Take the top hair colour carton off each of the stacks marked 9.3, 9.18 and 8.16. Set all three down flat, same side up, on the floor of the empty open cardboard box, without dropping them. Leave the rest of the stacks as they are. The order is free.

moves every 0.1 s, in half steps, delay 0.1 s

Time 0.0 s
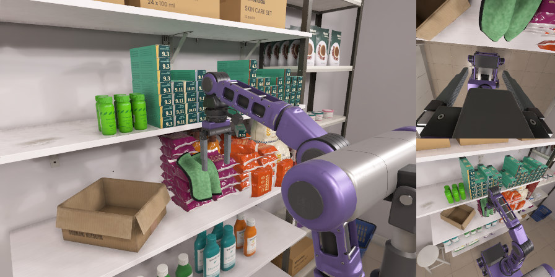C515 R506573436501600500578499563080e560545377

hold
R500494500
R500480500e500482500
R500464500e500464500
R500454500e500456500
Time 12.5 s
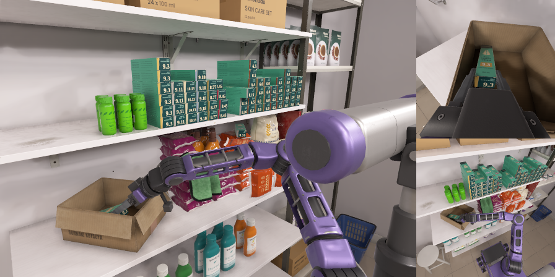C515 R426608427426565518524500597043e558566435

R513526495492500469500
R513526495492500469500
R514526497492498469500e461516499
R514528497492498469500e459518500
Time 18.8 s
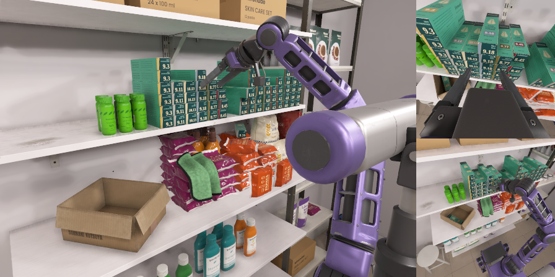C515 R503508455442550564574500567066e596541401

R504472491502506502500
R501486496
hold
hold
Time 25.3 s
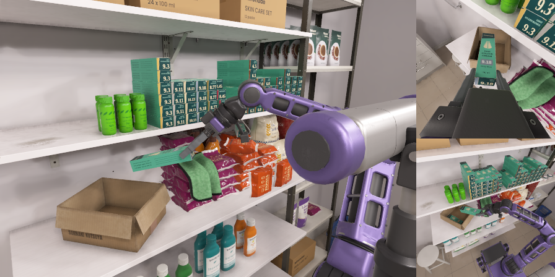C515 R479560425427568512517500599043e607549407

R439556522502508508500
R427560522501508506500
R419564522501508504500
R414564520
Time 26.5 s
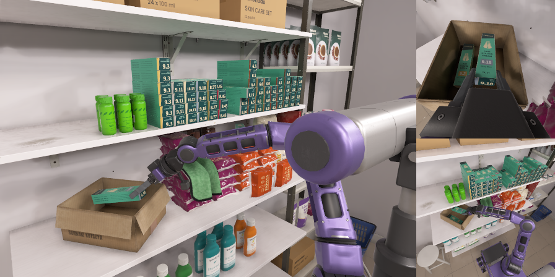C515 R436602447428567517523500597043e566551421

R491544538497498484500
R497540517497498484500
R505534507496500480500
R512530498495500474500
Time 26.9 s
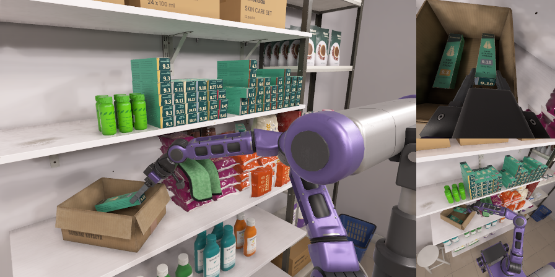C515 R434611454436575514522500598043e559556426

R516534497492500469500
R513532495492500469500
R513534495492500469500
R513536495494500471500
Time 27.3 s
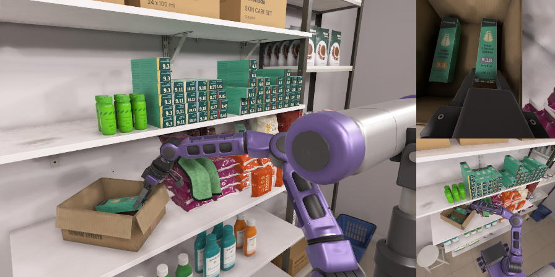C515 R437617454452587511522500598043e551558426

R514538497495500472500
R511536496493500475500
R509534496494500479500
R506528499497500486500
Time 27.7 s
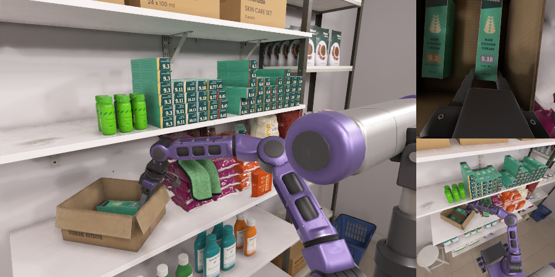C515 R440624453468595507522500597043e544562427

R504516499
R502508500
hold
hold
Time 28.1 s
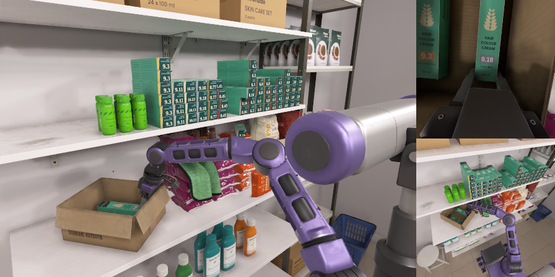C515 R440626453471595507522499598043e543562427

R500500500500500500500
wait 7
R500500500500500500510
R500502500500500498507
R500504500497500496500
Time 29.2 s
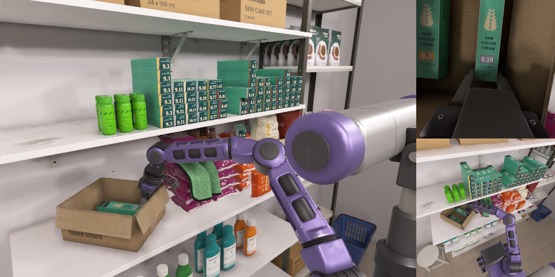C515 R440626453472596507522499598051e543562427

hold
hold
hold
R500498500
R496488501501500506500
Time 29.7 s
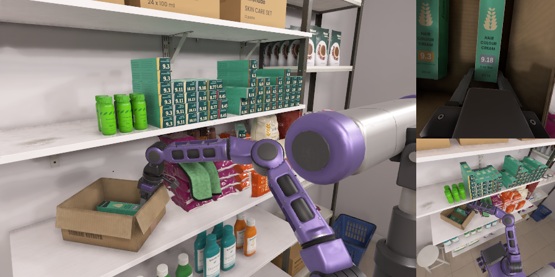C515 R440627453473596506522500598050e542563427

R492478502502500512500
R490468502503502518500
R486462503505502524500
R484456503508500529500
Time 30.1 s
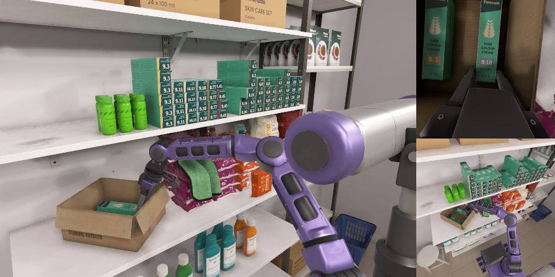C515 R438620453460591509523500597050e548559426

R482454501508500533500
R479456498507502535500
R480458494507502535500
R479460488509500535500e541482490
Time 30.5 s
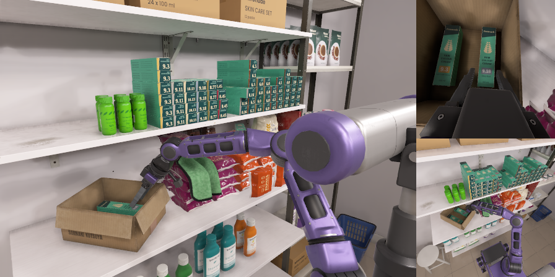C515 R434611453439578515524500597050e558554423

R481460483509500537500
R488454478509502537500
R500444467509502535500
R529434460505504528500
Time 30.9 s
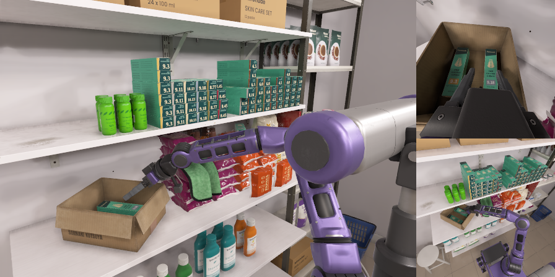C515 R431600447420557520524500597050e566547416

R556432463504504520516
R572434482502502510500
R579438507501502504500
R583442529
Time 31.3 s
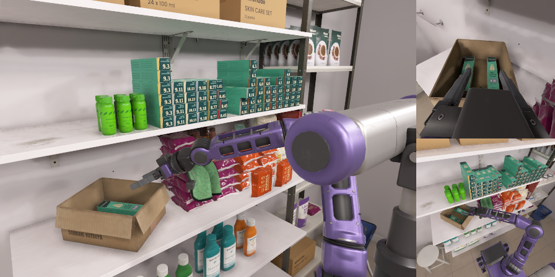C515 R446586443416549524527500596066e583541406

R583446539500500502500e590540534
R585454551500502502500
R589460552501506504500
R589468552501508504500
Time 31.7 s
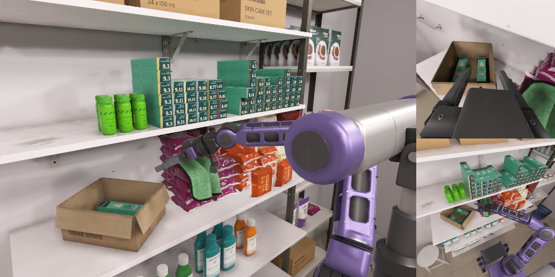C515 R465576452416547526529500596066e602549410

R590476556501512504500
R590478556501514506500
R589476552501514504500
R593474549500514500500
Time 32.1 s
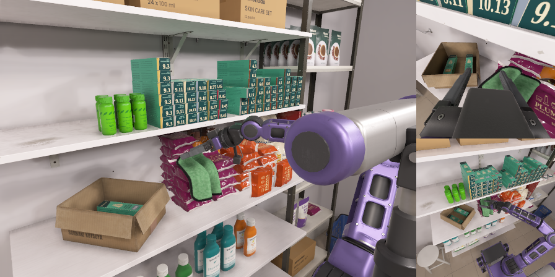C515 R485570464417544535539500592066e617554406

R595470539500514498500
R597462528497514496500
R594456523497514494500
R591452517497516493500e527506468
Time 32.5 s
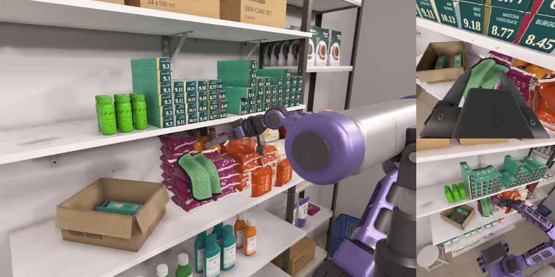C515 R506562471422546543549500587066e627558399

R590446513494516491500e516496468
R584436514494518491500e501482465
R576428516494522489500e485470464
R569424519492524489500
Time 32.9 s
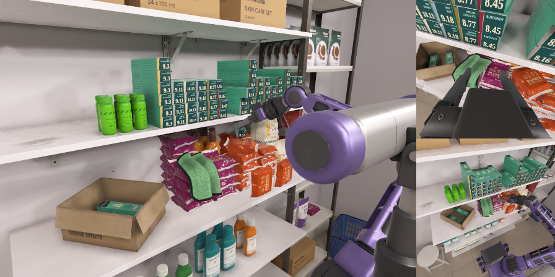C515 R525548474433553551561500579066e628555392

R562420525492524491500
R556420528492522491500
R552424529495520493500
R546436528497516494500
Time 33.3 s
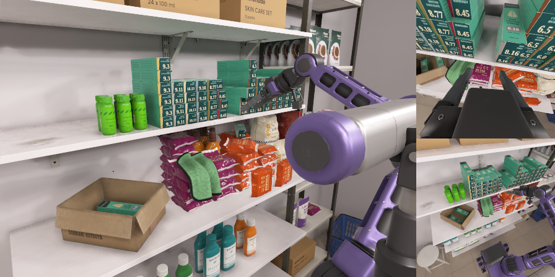C515 R539531480445560558573500568066e618547389

R537450521497512496500
R525466516
R518478511500504500500
R509488506
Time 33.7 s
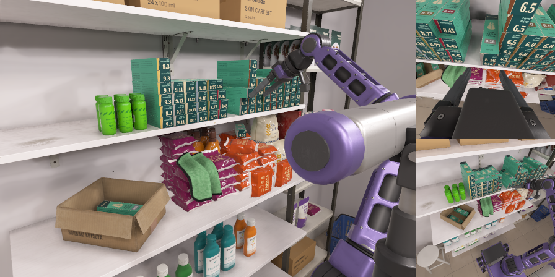C515 R545522483450562560577500564066e611544391

R502496502
hold
hold
R488502510
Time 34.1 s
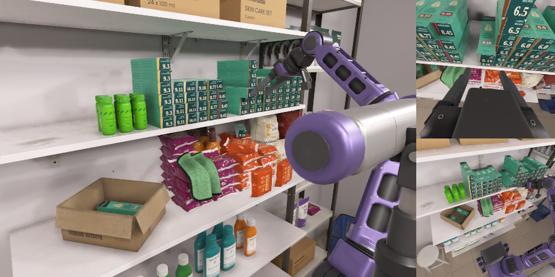C515 R546522483450562561577500563066e611544391

R477504521502502500500
R471504530
R471500532
R473500532
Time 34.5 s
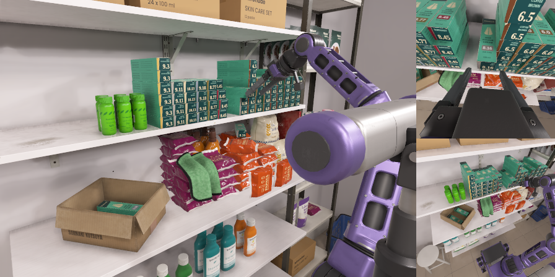C515 R540522489450561562578500563066e606543396

R479500526
R484500521
R487500517
hold
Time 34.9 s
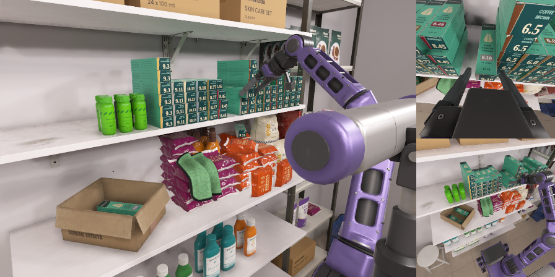C515 R536522494450561562578500563066e601543400

hold
R500500500500500500460
R498500500500500500460
R498500500500500500460
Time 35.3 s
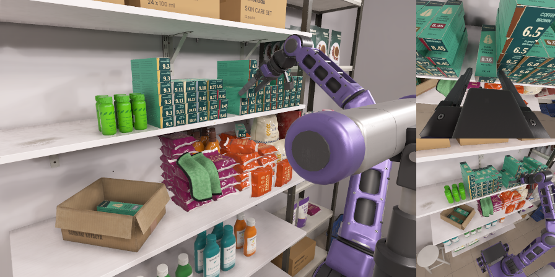C515 R536522494450561562578500563047e601543400

R500500500500500500460
R500500500500500500490
R500500500500500500490
R500500500500500500490
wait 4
R508492490
R521484480498500500500
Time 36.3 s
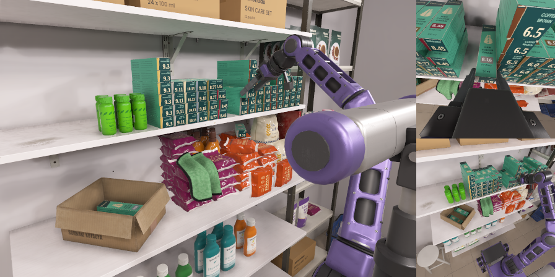C515 R536522494450561562578500563043e601543400

R532484465
R540492454500498502500e544504465
R550496440505494503500e569514456
R552498433507488507500
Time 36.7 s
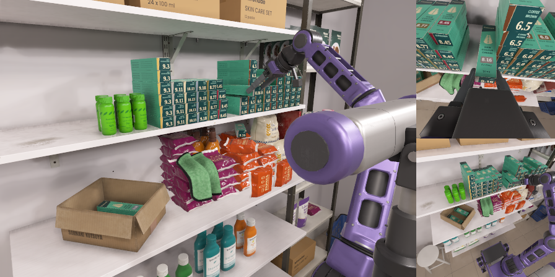C515 R543520486449561561577500564043e610544392

R543496439508478511500
R534498453510468510500
R534508465508462509500
R543518467503462506500e550548519
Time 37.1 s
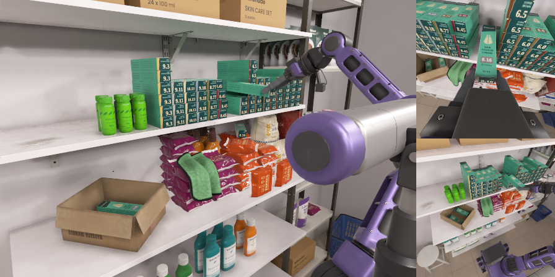C515 R552520473435553554564500577043e626553390

R543538469501462504500e544542506
R535558471500462502500e546544497
R519580470500464502500e553556502
R500594465500468502500e556568506
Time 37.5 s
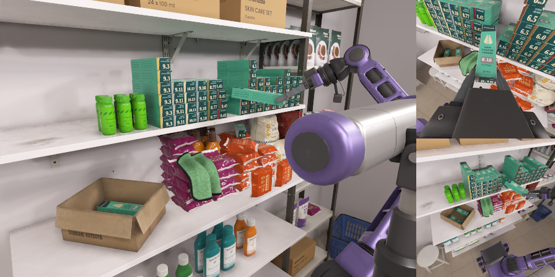C515 R561530466421551533539500592043e637564391

R476594460500476500500e549566501
R458588459500484500500
R440580461500488500500
R428570465500492498500
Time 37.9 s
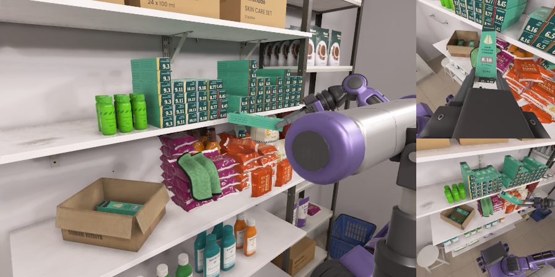C515 R554551458416551520523500597043e646576390

R415558471500494498500
R406546477500496498500
R399536483
R395526483500500502500
